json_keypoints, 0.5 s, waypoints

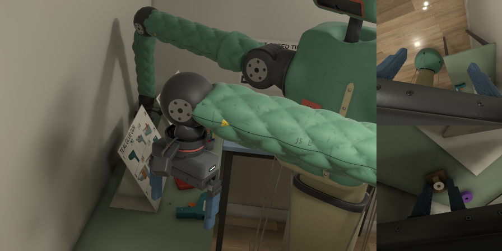R -80 -967 842, 18 -5 -98, 26 97 0, 28. L 797 -25 1415, 0 0 -100, 0 -100 0, 110. Base. Camera 1273 329 1888, -71 -53 -46, -62 79 5
{"right": {"points": [-101.1, -961.4, 959.7, -85.8, -989.9, 841.8, -73.5, -944.0, 841.8]}, "left": {"points": [797.5, -25.2, 1535.4, 797.3, -90.0, 1415.3, 797.2, 40.0, 1415.5]}, "base": [0.0, 0.0, 0.000]}

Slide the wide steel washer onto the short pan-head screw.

{"right": {"points": [-101.5, -962.0, 962.3, -82.6, -977.2, 844.4, -77.4, -957.9, 844.4]}, "left": {"points": [797.4, -26.2, 1535.3, 797.3, -90.8, 1415.1, 797.3, 39.2, 1415.5]}}
